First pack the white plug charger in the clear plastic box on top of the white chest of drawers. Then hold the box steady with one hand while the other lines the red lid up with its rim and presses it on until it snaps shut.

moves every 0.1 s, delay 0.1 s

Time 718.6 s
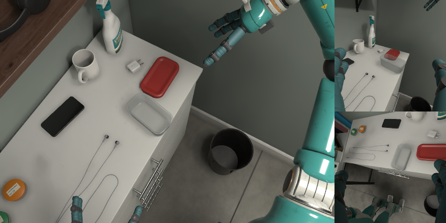C567 R530641353433573486523539589126t500425646i512574647m488574647e615655347 L467678263514508599599493486126t500575645i512426647m488426647e466731159

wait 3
Re497503502
hold
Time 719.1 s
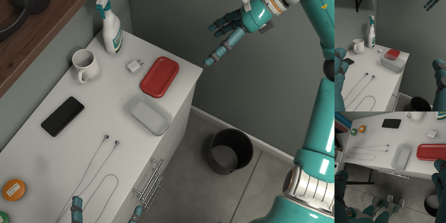C567 R530641353433573486523539589126t500425646i512574647m488574647e615655347 L467678263514508599599493486126t500575645i512426647m488426647e466731159

hold
R492512506502497500500t500502500i500498500m500498500e495509505
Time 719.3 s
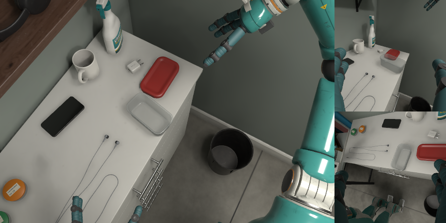C567 R530641353433573486523539589126t500425646i512574647m488574647e615656347 L467678263514508599599493486126t500575645i512426647m488426647e466732159

R484525513504494501500t500511500i500489500m500489500e494515507
R478534519506492502500t500512500i500488500m500488500e497515505
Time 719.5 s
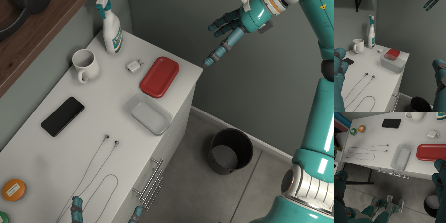C567 R529643354434573486522537590126t500426646i512573647m488573647e614657348 L468678263514508599599493486126t500575645i512426647m488426647e466731159

R476540522507492502500t500510499i500490499m500490499e498514504
R475541522508491503500t500507499i500490499m500490499
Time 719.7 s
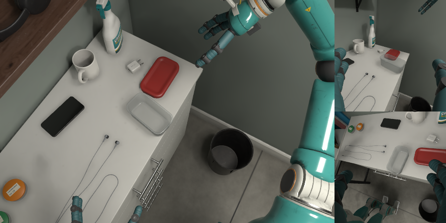C567 R524650358433573485516534593112t500435646i512564647m488564647e613660349 L467678263514508599599493486126t500575645i512426647m488426647e466731159

R474540521508490503500t500506500i500489500m500489500
R474542522507491502500t500506500i500488500m500488500
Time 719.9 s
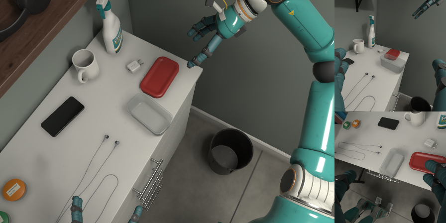C567 R519659362433573484509529595102t500439645i512558647m488558647e612663350 L467678263514508599599493486126t500575645i512426647m488426647e466731159

R475541523508491503500t500506500i500488500m500488500e491504504
R475540523508491503500t500508500i500488500m500488500e483521509
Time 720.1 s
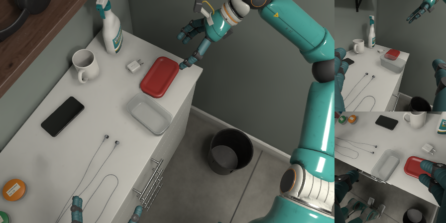C567 R513668367433573483502524597091t500443646i512551647m488551647e612662350 L467678263514508599599493486126t500575645i512426647m488426647e466731159

R473540523507491503500t500508500i500495500m500495500
R473542522507491503500t500509500i500496500m500496500
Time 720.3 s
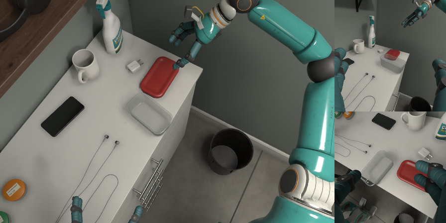C567 R508677372433572483495518598079t500447646i512544647m488544647e608666352 L467678263514508599599493486126t500575645i512426647m488426647e466731159

R474542521508491503500t500509500
R475542521508491502500t500499500i500497500m500497500
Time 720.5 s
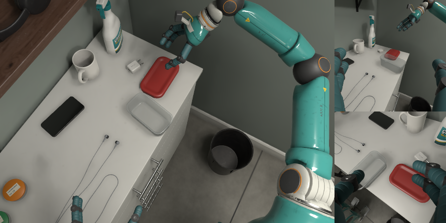C567 R502686377432571482487513598072t500452646i512541647m488541647e602673354 L467678263514508599599493486126t500575645i512426647m488426647e466731159

R474541522508491502500t500507499i500491499m500491499
R474542522508491503500t500502500i500498500m500498500
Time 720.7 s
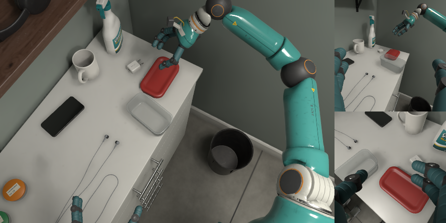C567 R496695381432571481480507598067t500456646i512540647m488540647e595680356 L467678263514508599599493486126t500575645i512426647m488426647e466731159

R474542522508491503500t500511499i500494499m500494499
R475541522508491503500t500501500i500504500m500504500
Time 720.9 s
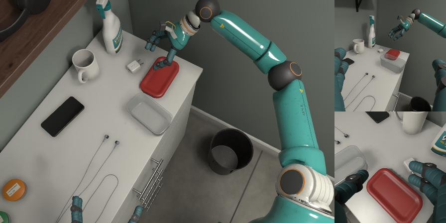C567 R491704386432571480473501596060t500459645i512535646m488535646e588685356 L467678263514508599599493486126t500575645i512426647m488426647e466731159

R476539521508492503500
R480532517506494502500
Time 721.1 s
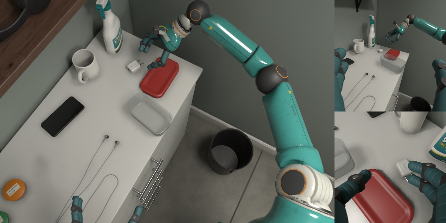C567 R485712391432570479466495594055t500463645i512535646m488535646e579689355 L467678263514508599599493486126t500575645i512426647m488426647e466731159

R486522512505495501500
R493511507
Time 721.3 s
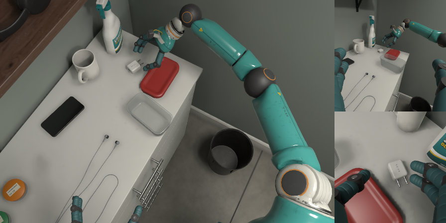C567 R481720395432570479462491592061t500460645i512539646m488539646e571691354 L467678263514508599599493486126t500575645i512426647m488426647e466731159

hold
hold
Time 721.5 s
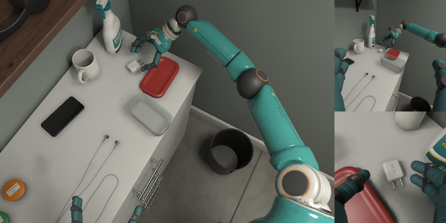C567 R479723396432570479459488591062t500460645i512539646m488539646e567691353 L467678263514508599599493486126t500575645i512426647m488426647e466731159

hold
R500500500
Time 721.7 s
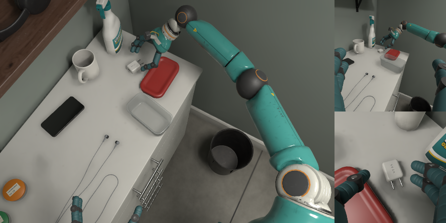C567 R479723397432570479460488591062t500460645i512539646m488539646e567691353 L467678263514508599599493486126t500575645i512426647m488426647e466731159

R499502500
R492513499500499500500t500504500i500497500m500497500
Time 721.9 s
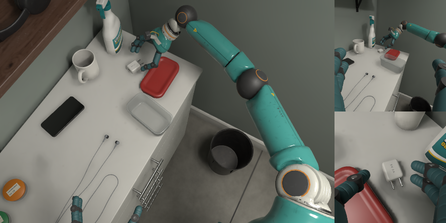C567 R479723397432571479460488591062t500460645i512539646m488539646e567691353 L467678263514508599599493486126t500575645i512426647m488426647e466731159

R485524498501498499500t500502500i500498500m500498500
R484527497t500504500i500497500m500497500
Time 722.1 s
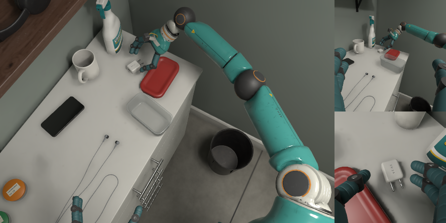C567 R477727396433571479459488590059t500462645i512538646m488538646e565692353 L468678263514508599599493486126t500575645i512426647m488426647e466731159

R489522498t500500501i500499500m500499500
R495512499t500499500
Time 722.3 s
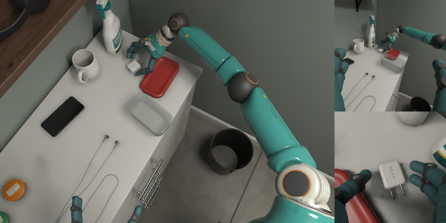C567 R473732396433571479458488590057t500463645i512537646m488537646e561693351 L467678263514508599599493486126t500575645i512426647m488426647e466731159

R498504500t500499500
hold
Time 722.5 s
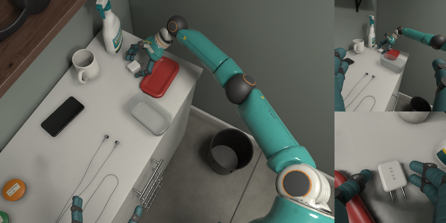C567 R473734396433571479458488590058t500462646i512537646m488537646e559694350 L467678263514508599599493486126t500575645i512426647m488426647e466731159

hold
Rt500504500i500496500m500496500
Rt500512500i500488500m500488500
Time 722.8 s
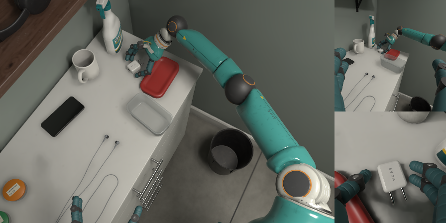C567 R472734396433571479458487590058t500462645i512537646m488537646e559694350 L467678263514508599599493486126t500575645i512426647m488426647e466731159

Rt500512500
Rt500512500i500489500m500489500
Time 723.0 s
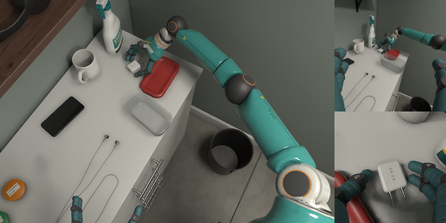C567 R472734396433571479458487590049t500466646i512533646m488533646e559694350 L467678263514508599599493486126t500575645i512426647m488426647e466731159

Rt500503499i500498500m500498500
Rt500511496i500494498m500492498
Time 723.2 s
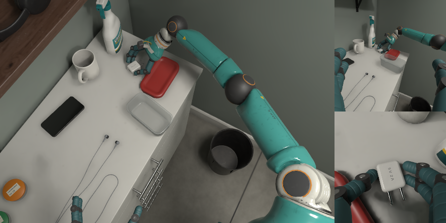C567 R472734396433571479458488590035t500473646i512525646m488527646e559694350 L467678263514508599599493486126t500575645i512426647m488426647e466731159

Rt500519492i500488496m500485495
Rt500522491i500485495m500481494
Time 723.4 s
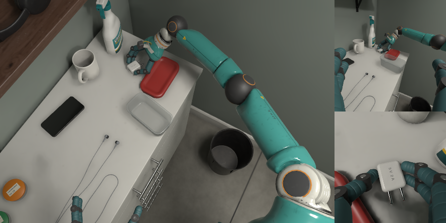C567 R472734396433571479458488590033t500475645i512524646m488527647e559694350 L467678263514508599599493486126t500575645i512426647m488426647e466731159

R500497500
R500484499500498498500t500521492i500485496m500480494
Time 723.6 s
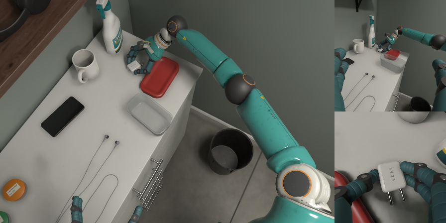C567 R472734396433571479458488590031t500476644i512522645m488526646e559694350 L467678263514508599599493486126t500575645i512426647m488426647e466731159

R500469497499496497500
R502458490499493496500
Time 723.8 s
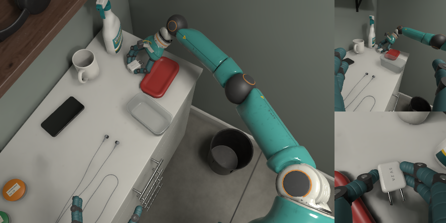C567 R473732396434572478457488590030t500476644i512522645m488526646e558692350 L467678263514508599599493486126t500575645i512426647m488426647e466731159

R505457481500491495500
R508465469500491495500t500519494i500488496m500483495
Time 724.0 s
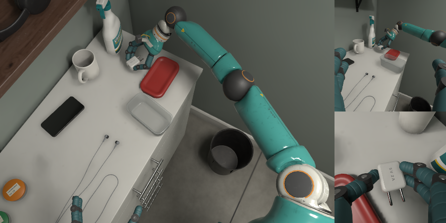C567 R473723394437574474453490588030t500476644i512522646m488525646e556687350 L467678263514508599599493486126t500575645i512426647m488426647e466731159

R511479459500491495500t500514496i500491498m500486497
R513490453500491495500t500516495i500490497m500485496
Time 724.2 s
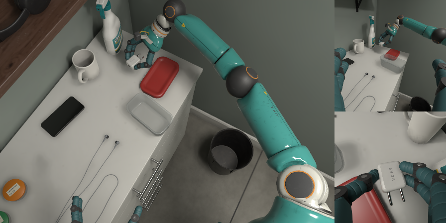C567 R474715387442576471447491584030t500476644i512522646m488525646e559685352 L467678263514508599599493486126t500575645i512426647m488426647e466731159

R513496450500491495500t500518493i500489496m500483495
R513499449500490494500t500521492i500487495m500482494
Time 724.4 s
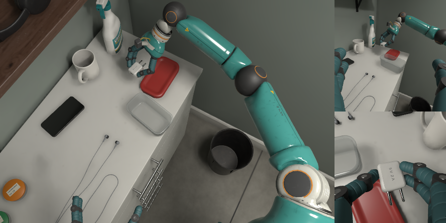C567 R477713377447578468441493580031t500476645i512522646m488525646e566686354 L467678263514508599599493486126t500575645i512426647m488426647e466731159

R513499448500490495500i500486496m500481494
R513499449500491495500
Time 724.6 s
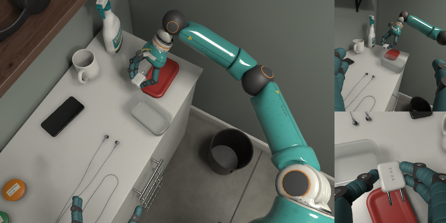C567 R480713366453581465435496576030t500476645i512521645m488525646e571688354 L467678263514508599599493486126t500575645i512426647m488426647e466731159

R513499451501491495500i500487496
R510499459501492496500
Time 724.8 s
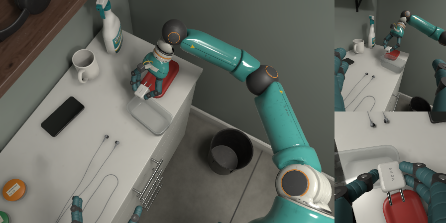C567 R483712355458583462430498572030t500476645i512521645m488525646e575688355 L467678263514508599599493486126t500575645i512426647m488426647e466731159

R508499470500494497500
R505500484t500518494i500490497m500483495
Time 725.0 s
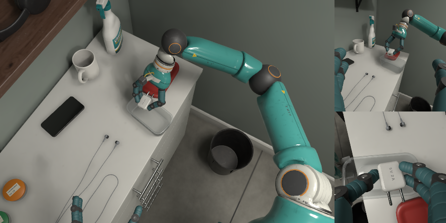C567 R486712346463585461426499567030t500476645i512521645m488525646e576688355 L467678263514508599599493486126t500575645i512426647m488426647e466731159

Rt500513496i500494498m500487496
hold
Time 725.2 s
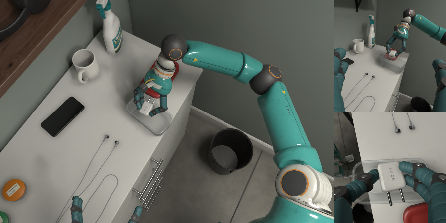C567 R487712342465585460424500565030t500476645i512521645m488525646e577688355 L467678263514508599599493486126t500575645i512426647m488426647e466731159

hold
hold
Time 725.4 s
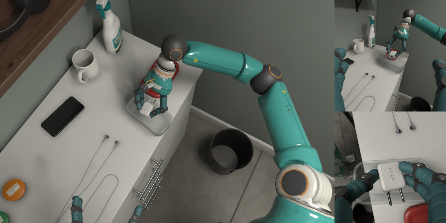C567 R487712342465585460424500565030t500476645i512521645m488525646e577688355 L467678263514508599599493486126t500575645i512426647m488426647e466731159

hold
R500507499503500504500e508507500
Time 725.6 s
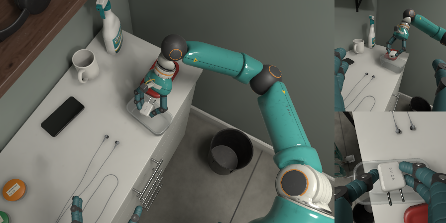C567 R487712342465585460424500565030t500476645i512521645m488525646e577688355 L467678263514508599599493486126t500575645i512426647m488426647e466731159

R501517499507500508500
R501528499507500508500
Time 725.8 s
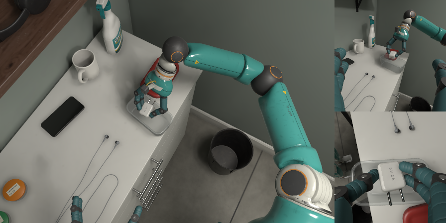C567 R487714342462585462424495565030t500476645i512521645m488525646e578689355 L467678263514508599599493486126t500575645i512426647m488426647e466731159

R501535500505500506500
R500534500
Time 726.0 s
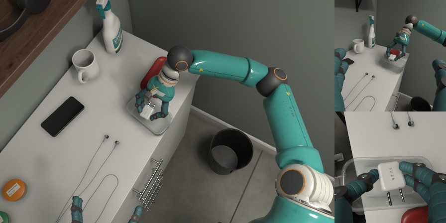C567 R487721342458584467425488565030t500476645i512521645m488525646e582692355 L468678263514508599599493486126t500575645i512426647m488426647e466731159

R500526500
R500518500
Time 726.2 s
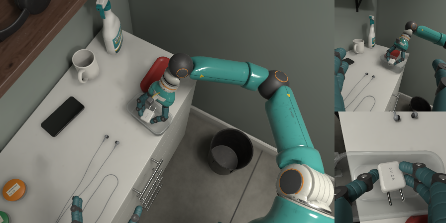C567 R487728342456584468425486565030t500476645i512521645m488525646e585695355 L467678263514508599599493486126t500575645i512426647m488426647e466731159

R501514500
R500507500
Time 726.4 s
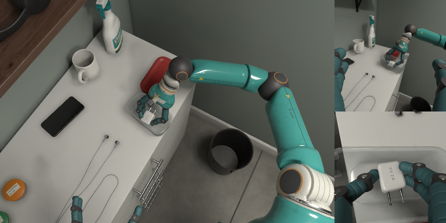C567 R487731342456584467425486565030t500476645i512521645m488525646e586697354 L467678263514508599599493486126t500575645i512426647m488426647e466731159

hold
Rt500516494i500492498m500485495
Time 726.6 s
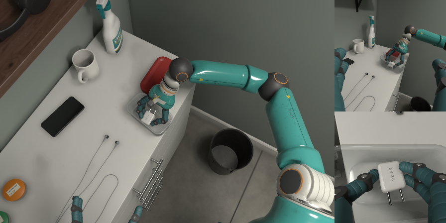C567 R487732342456584468425486565030t500476645i512521645m488525646e586697354 L467678263514508599599493486126t500575645i512426647m488426647e466731159

Rt500519493i500490497m500483494
Rt500515495i500492498m500486496
R500501500t500505499i500497500m500495499
R500500500t500499500i500501500m500501500
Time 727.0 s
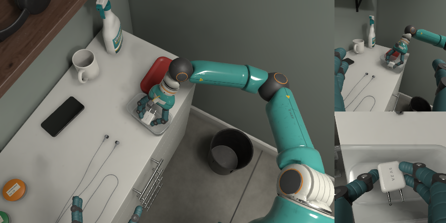C567 R487732342456584468425486565030t500476645i512521645m488525646e586697354 L467678263514508599599493486126t500575645i512426647m488426647e466731159

Rt500498500i500502500m500502500
R501497500t500497500i500504500m500503500
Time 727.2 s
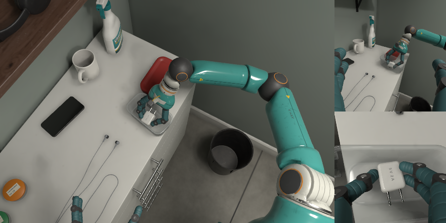C567 R487732342456584468425486565033t500474645i512522645m488526646e586697354 L467678263514508599599493486126t500575645i512426647m488426647e466731159

R503488503t500496500i500505500m500504500
R505477506t500493500i500508501m500505500
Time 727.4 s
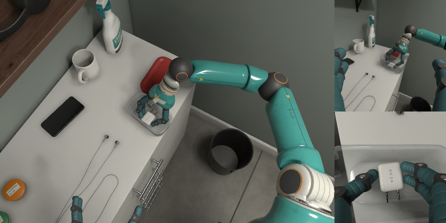C567 R488731342456584467425486565036t500473645i512524645m488528646e586697354 L467678263514508599599493486126t500575645i512426647m488426647e466731159

R508468509i500507501
R509464510i500506501
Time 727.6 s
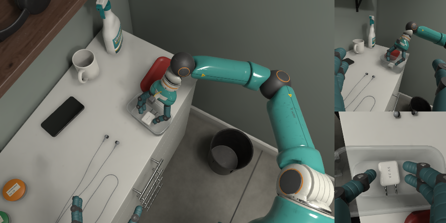C567 R489726343456584468425486565044t500469645i512528646m488531646e586695355 L467678263514508599599493486126t500575645i512426647m488426647e466731159

R507469509
R505479507m500501500
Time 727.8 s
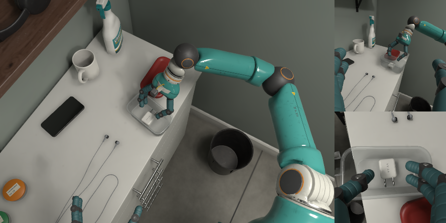C567 R491718346456584468425486565048t500467645i512531646m488532646e587691355 L467678263514508599599493486126t500575645i512426647m488426647e466731159

R503489504
hold
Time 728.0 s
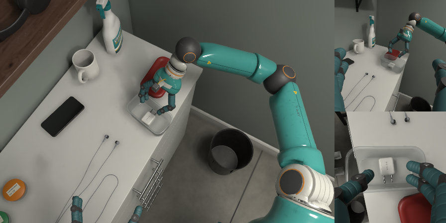C567 R492714347456584468425486565049t500466645i512532646m488532646e587689356 L467678263514508599599493486126t500575645i512426647m488426647e466731159

hold
hold
Le497494492
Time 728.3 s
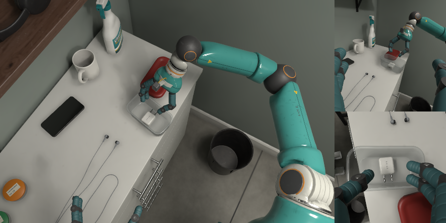C567 R492714347456584468425486565049t500466645i512532646m488533646e588688356 L467678263514508599599493486126t500575645i512426647m488426647e466731159

Le491482478
Le488473470
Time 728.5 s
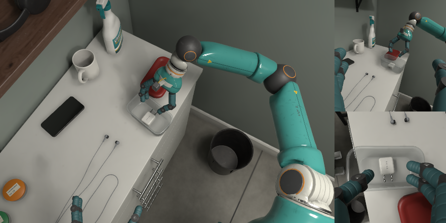C567 R492714347456584468425486565049t500466645i512532646m488533646e587688356 L467678263514508599599493486126t500575645i512426647m488426647e466731158

Le488468469
Le488466471
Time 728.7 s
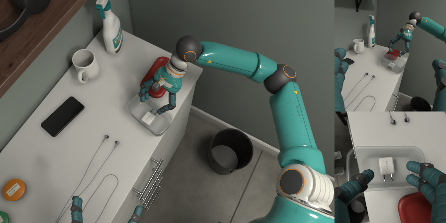C567 R492714347456584468425486565049t500466645i512532646m488533646e588688356 L467678263514508599599493486126t500575645i512426647m488426647e463725152

Le490464473
Le491463476
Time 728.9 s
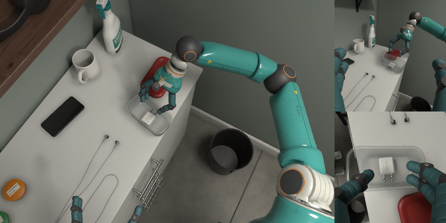C567 R492714347456584468425486565049t500466645i512532646m488533646e588688356 L468678263514508599599493486126t500575645i512426647m488426647e460717146

Le493462479
L500500500e495462482
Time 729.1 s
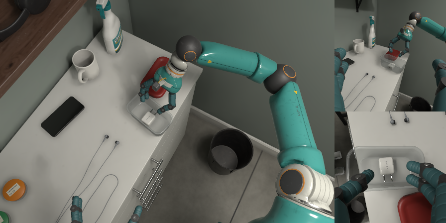C567 R492714347456584468425486565049t500466645i512532646m488533646e588688356 L468678263515508599599493486126t500575645i512426647m488426647e458709140

Le496462485
Le497463488
